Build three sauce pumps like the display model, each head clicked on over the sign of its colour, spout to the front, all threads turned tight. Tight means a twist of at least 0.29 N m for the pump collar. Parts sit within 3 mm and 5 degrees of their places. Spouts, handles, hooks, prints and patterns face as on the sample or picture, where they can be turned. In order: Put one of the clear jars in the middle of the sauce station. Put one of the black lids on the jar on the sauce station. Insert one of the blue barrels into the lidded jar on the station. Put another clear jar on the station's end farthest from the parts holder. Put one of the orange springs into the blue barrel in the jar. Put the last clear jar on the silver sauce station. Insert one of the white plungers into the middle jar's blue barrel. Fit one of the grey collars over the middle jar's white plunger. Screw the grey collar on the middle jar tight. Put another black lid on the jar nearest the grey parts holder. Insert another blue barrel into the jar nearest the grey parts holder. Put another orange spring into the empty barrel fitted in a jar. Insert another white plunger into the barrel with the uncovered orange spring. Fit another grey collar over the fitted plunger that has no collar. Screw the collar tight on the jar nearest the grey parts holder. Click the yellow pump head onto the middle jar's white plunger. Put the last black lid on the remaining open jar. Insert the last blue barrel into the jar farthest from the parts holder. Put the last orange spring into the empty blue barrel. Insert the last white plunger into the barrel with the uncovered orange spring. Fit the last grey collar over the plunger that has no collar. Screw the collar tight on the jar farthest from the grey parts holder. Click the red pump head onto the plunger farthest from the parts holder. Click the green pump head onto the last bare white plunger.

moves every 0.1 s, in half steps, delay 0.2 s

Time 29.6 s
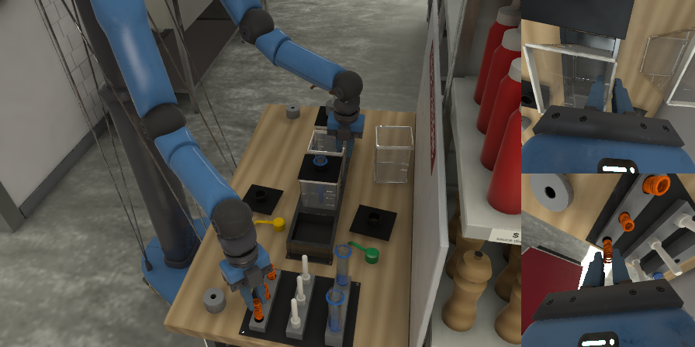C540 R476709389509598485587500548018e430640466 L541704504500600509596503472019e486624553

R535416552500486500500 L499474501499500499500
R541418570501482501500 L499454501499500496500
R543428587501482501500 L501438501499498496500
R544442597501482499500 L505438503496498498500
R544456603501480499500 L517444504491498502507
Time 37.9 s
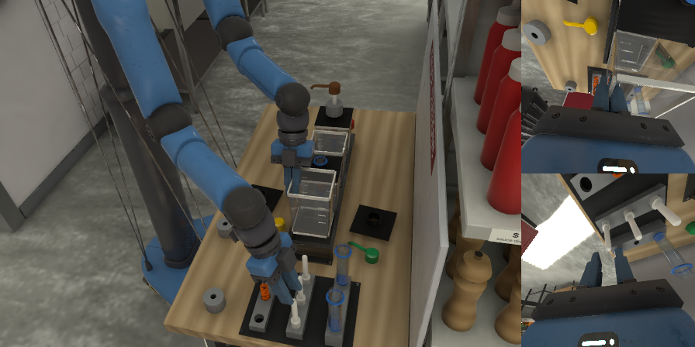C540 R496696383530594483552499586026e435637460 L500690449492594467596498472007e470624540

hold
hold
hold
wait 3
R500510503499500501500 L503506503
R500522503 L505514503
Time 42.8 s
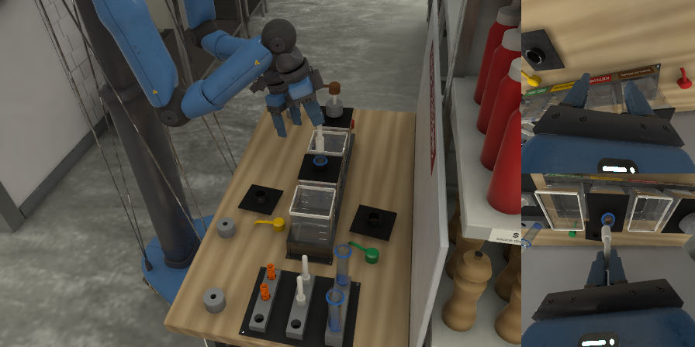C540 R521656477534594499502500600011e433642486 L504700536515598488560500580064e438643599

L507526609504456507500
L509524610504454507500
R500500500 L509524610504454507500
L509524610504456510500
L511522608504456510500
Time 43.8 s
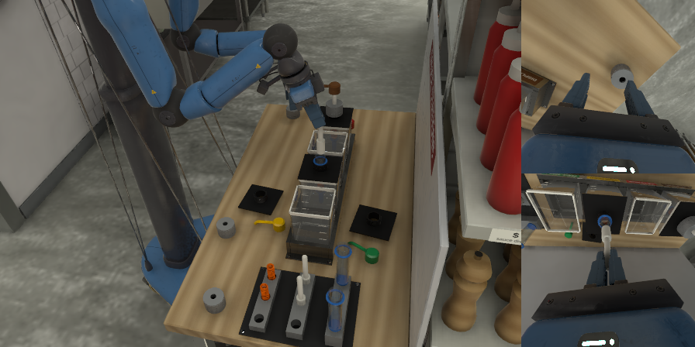C540 R521659478534594500502500600011e432643486 L508713592502600499485501599064e427642593

L502522514
L501516501
L501506499500500500500
hold
hold
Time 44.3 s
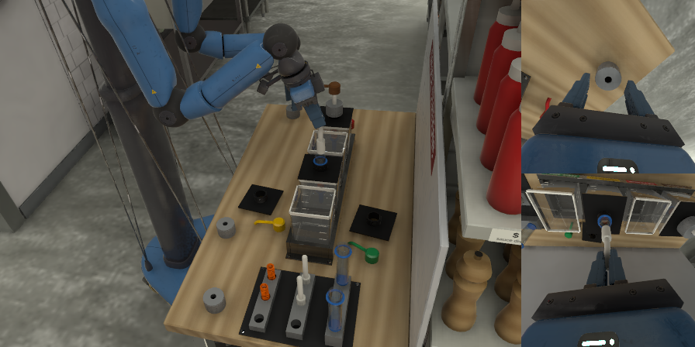C540 R521659478534594500502500600011e432643487 L509719598500600500476500597064e431643591

R499510499 L500508500
R496520498499500501500 L497518500
R496526498 L496530498
R500530500 L499536499
R500534500 L500530500
R500538500 L500518500500500500472
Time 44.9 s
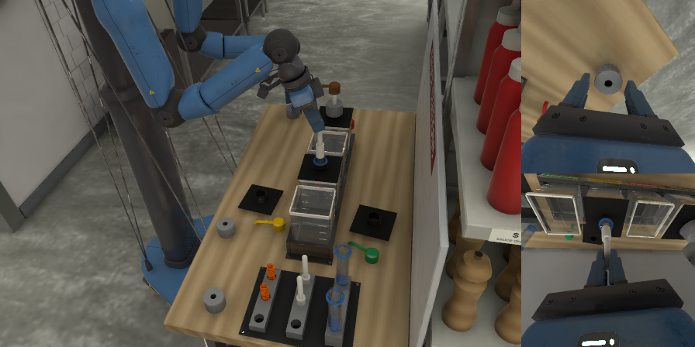C540 R520662478534594499502500600011e430643487 L508723598500600500476500597064e432643591

R500544500 L500508500
R499546499 L500504500
R499536499
R500524500
hold
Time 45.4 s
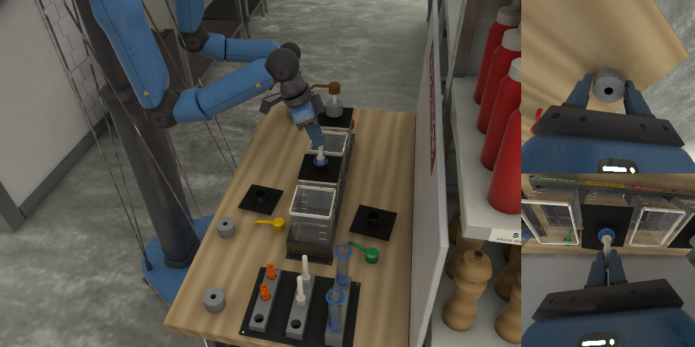C540 R520674478534594499502500600011e425644487 L509728598500600500476500597051e433643591

R500510500 L500500500
hold
hold
hold
hold
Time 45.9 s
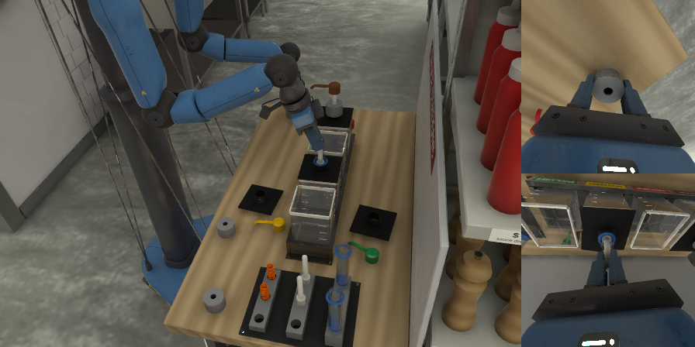C540 R520676478534594499502500600011e425644487 L508728598500600500476500597049e433643591

L503500497
hold
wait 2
R501500499500500500500
hold
hold
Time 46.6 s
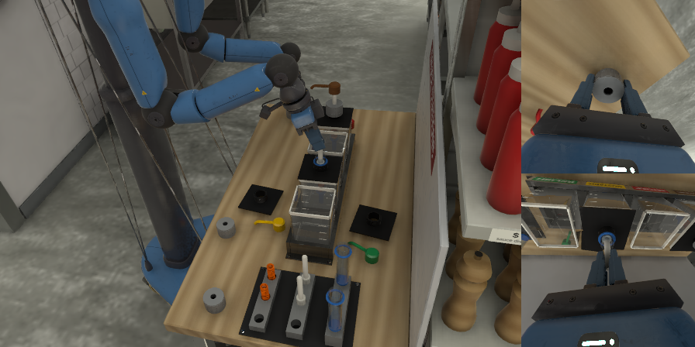C540 R520676478534594499502500600011e424644487 L509728598500600500476500597049e433643591

hold
hold
hold
R500500500
hold
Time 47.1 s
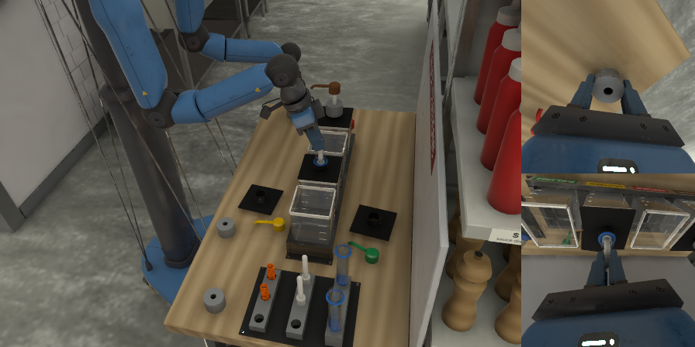C540 R520676477534594499502500600011e425644487 L509728597500600500476500597049e433643591

hold
R500504500500500500512 L500488500
R499506501 L501474499
R497508500 L511464488500496500500
L524456476500490500500
L542442460500482500500
R503496500 L558432445500476500500
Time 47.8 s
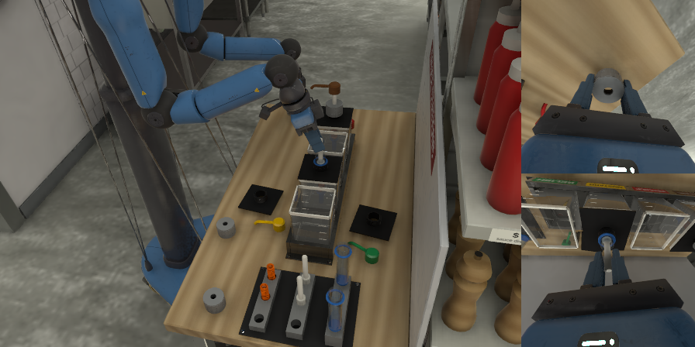C540 R520677478534594499502500600023e424644487 L510721596500600500474500596049e433643592

R503486500 L567428437500472500500
R500472500 L569428433499470501500
R500452500 L569428430499470501500
R500438497500502500500 L568430429500470500500
R500442482500504500500 L568432426499470499500
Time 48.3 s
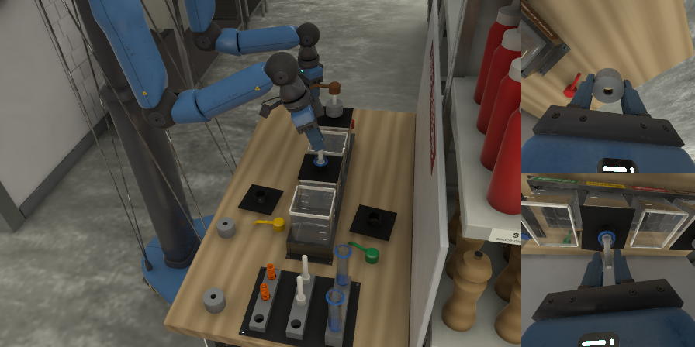C540 R520673477534594499502500600023e426643487 L527702580500600500451500587049e450644591

R498456459500508500519 L568432426497470500500
R497474428500516497500 L568434423499470501500
R496488399499522496500 L565436420500472500500
R494502382499526496500 L563438414500472500500
R494512376499528496500 L558444408500472500500
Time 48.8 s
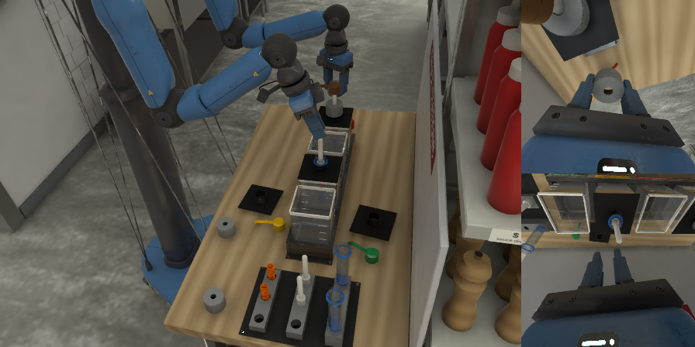C540 R520661469535594497509500600027e430643485 L544685561500600500430500571049e469641585

R491520376499528496500 L541450399499472499500
R490524378499528496500 L523458394499472499500
R490530380497528497500 L495468389499470499500
R491530379497528497500 L468476389499468499500
R493530378497528497500 L448480396500468500500
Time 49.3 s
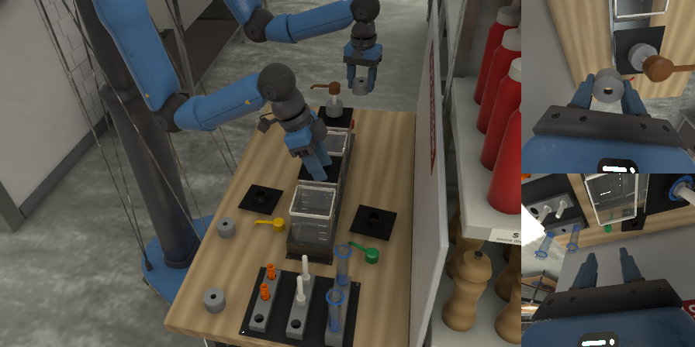C540 R518665432537592486536499593042e434642477 L557670531500600501412500547049e489629567

R494528376497528497500 L439478402499466501500
R496526378499528499500 L432478405499464501500
R498526381497528500500 L430478410500462500500
R501526390497526500500 L429480411500460500500
R500526404499522499500 L428482414499460501500
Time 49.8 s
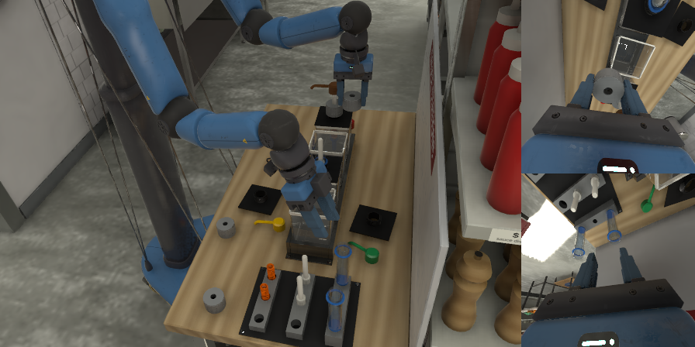C540 R517673398533591476560499580042e441637464 L541664503500600500401500516049e484626554

R499526426499516499500 L431486420499464501500
R499526450497512500500 L439492431500468500500
R500524476 L452502449500474500500
R500520494 L468512464497482500500
R501510501 L484518482497490500500
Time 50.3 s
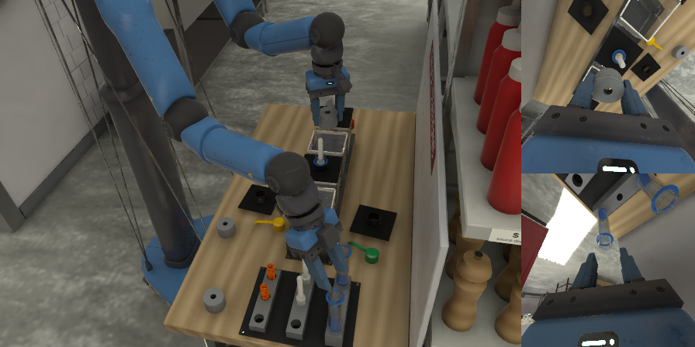C540 R516680378529591470571500570042e446632455 L525661483500600501401500484049e480623545

L495520497
hold
L500504500
R500500500 L500500500
hold
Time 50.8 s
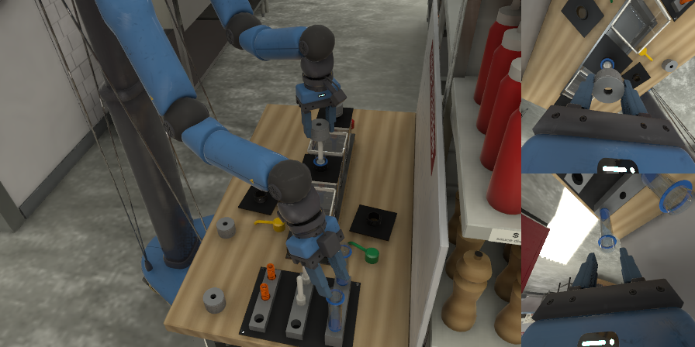C540 R517683377529591470572500570042e446632454 L520665478500600500403500476049e477623543

hold
hold
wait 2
L501508501
L503520500
L503532500
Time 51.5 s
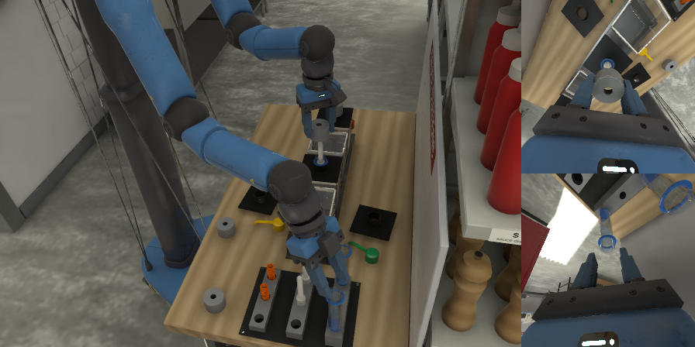C540 R517683377529591470572500570042e446632454 L520665478500600500403500476049e477623544

L500540500
L500540500
L500534500
L499532501
L499534501
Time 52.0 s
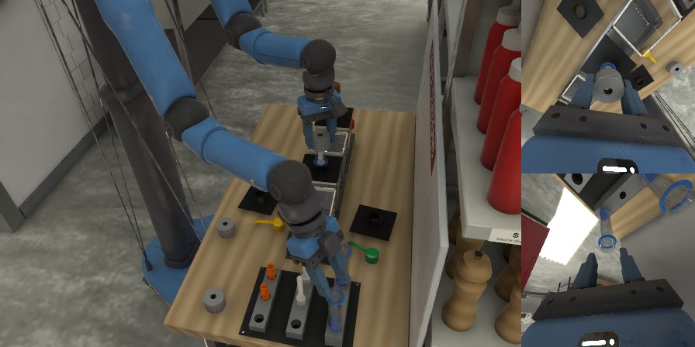C540 R517683377529591470572500570042e446632454 L521675478500600500403500476049e477624544

L499538501
L499538501
L499530501
L500520500500508500500
L500518503501550501500
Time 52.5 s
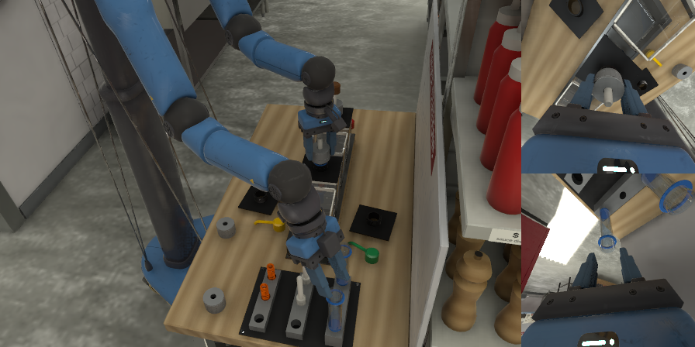C540 R517683377529591470572500570042e446632454 L521684478500600500403500476049e477624545

L500518503504594502500
L500520503504612502500
L501514501503614500500
L501502499500616500500
L500502500500616500500
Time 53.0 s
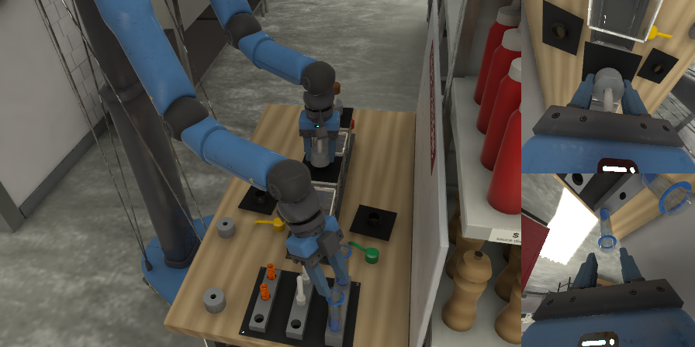C540 R516683377529591470572500570042e446632454 L521686478500600500406500534049e477624545

L500502500500614500500
L500502500500616500500
L501502499500616500500
L501502499500616500500
L500502500500616500500
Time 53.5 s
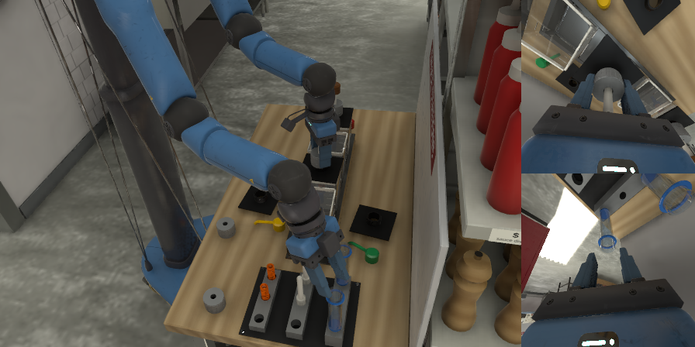C540 R516683377529591470572500570042e446632454 L521686478500600500487500599049e477624544

L500502500500614500500
L499502499500614500500
L499502499500616500500
L499502499500616500500
L499502499500616500500
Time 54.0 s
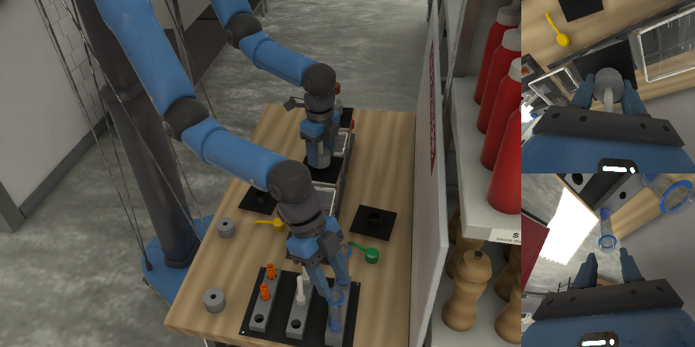C540 R516683377529591470572500570042e446632454 L521687477500600500588500548049e477624544

L499502499500616500500
L500502500500616500500
L499502501500616500500
L499502501500614500500
L499502501500614500500
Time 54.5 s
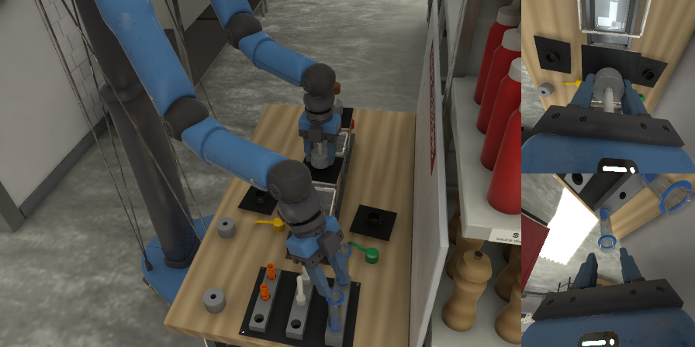C540 R516683377529591470572500570042e446632454 L521687477500600500588500452049e477624544

L499502501500616500500
L499502501500616500500
L499502501500616500500
L499502501500616500500
L499502501500606500510
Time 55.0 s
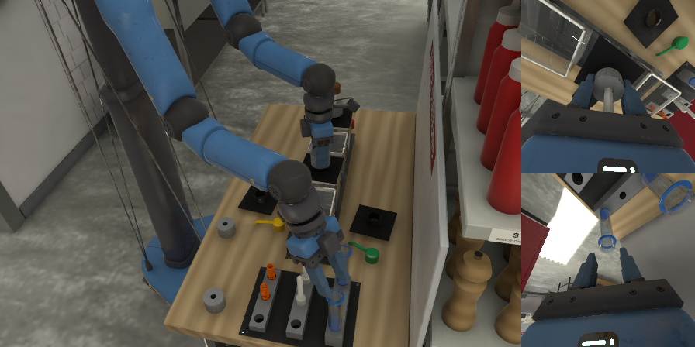C540 R517683377529591470572500570042e446632454 L521687477500600500486500401049e477624544

L499502501500566500500
L499502501500524500500
hold
hold
hold
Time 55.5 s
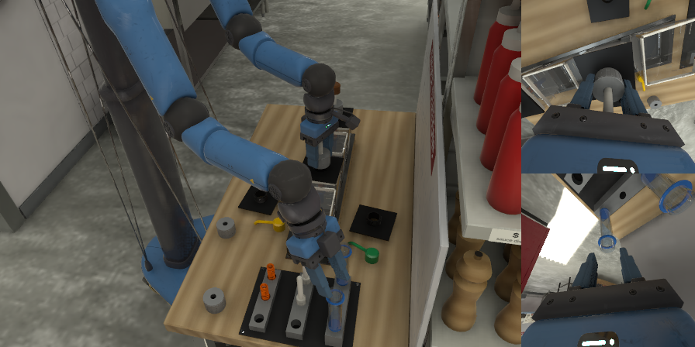C540 R517683377529591470572500570042e446632454 L520687478500600500431500428054e477624545

L501498499500492500500
L501498499500450500500
L501498499499406499500
L501498499499386499500
L500500500500384500500
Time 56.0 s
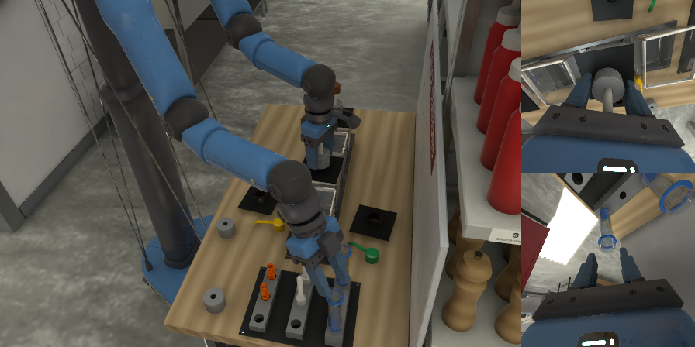C540 R517683377529591470572500570042e446632454 L520687478500600500443500418059e477624544

L500500500501384501500
L500500500500382500500
L500498500500382500500
L500498500500382500500
L501498501500384500500
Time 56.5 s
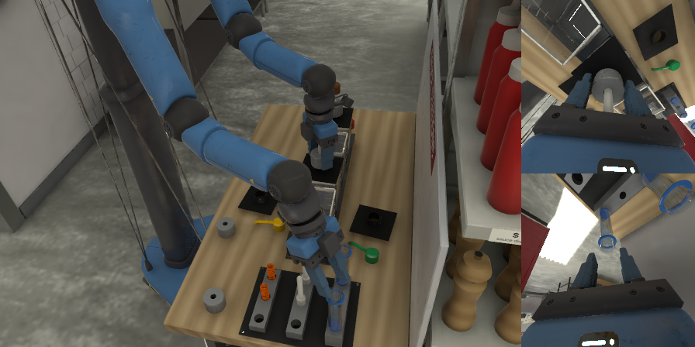C540 R517683377529591470572500570042e446632454 L521687477500600500548500412059e477624544

L500500500500382500500
L499500501500382500500
L499500501500384500500
L500500500500384500500
L500500500500382500500
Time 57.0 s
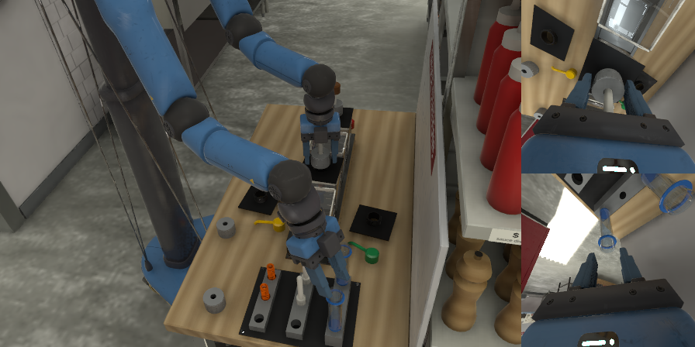C540 R517683377529591470572500570042e446632454 L521687478500600500599500517059e477624544

L500498500500382500500
L500498500499384501500
L500500500499384501500
L499500501500382500500
L499500501500382500500
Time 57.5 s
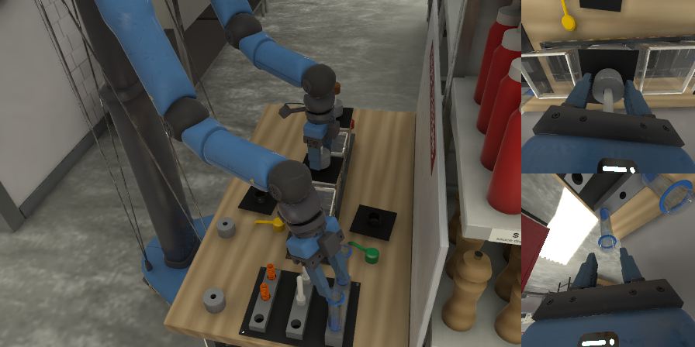C540 R517683377529591470572500570042e446632454 L521687477500600500538500592059e477624544

L500500500500384500500
L500500500500384500500
L500498500500382500500
L500498500500382500500
L500500500500384500500
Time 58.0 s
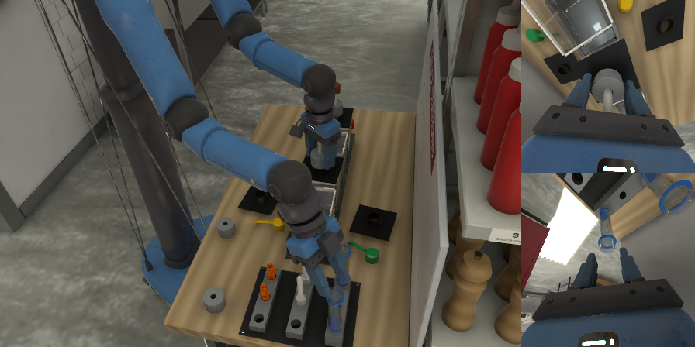C540 R517683377529591470572500570042e446632454 L521687477500600500426500567059e477624544

L500500500500384500500
L500498500500390500476
L499498501500432500500
L499498501500478500500
L500500500
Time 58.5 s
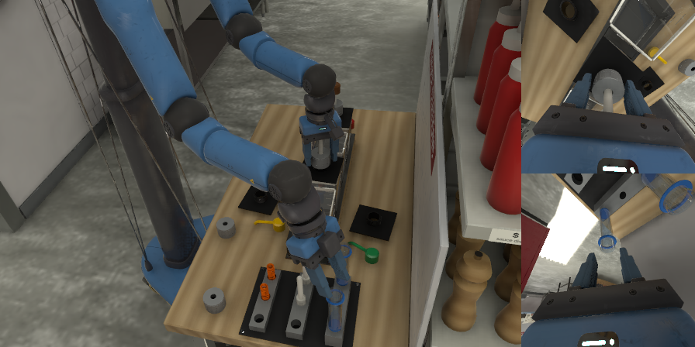C540 R517683377529591470572500570042e446632454 L521687477500600500405500469056e477624544

hold
hold
L500500500500550500500
L500500500500600500500
L500500500500616500500
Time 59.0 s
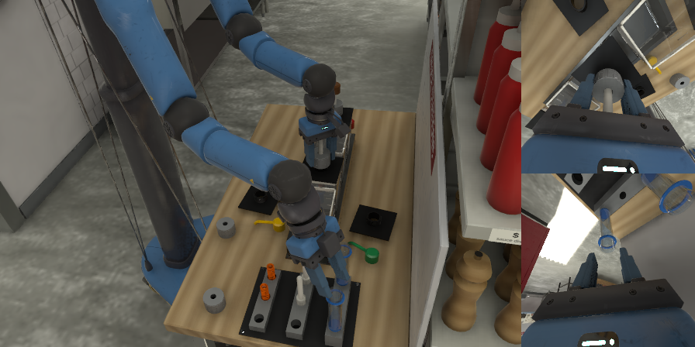C540 R517683377529591470572500570042e446632454 L521687477500600500404500470049e477624544

L500500500500616500500
L500500500500616500500
L500500500500618500500
L500500500500618500500
L500500500500616500500
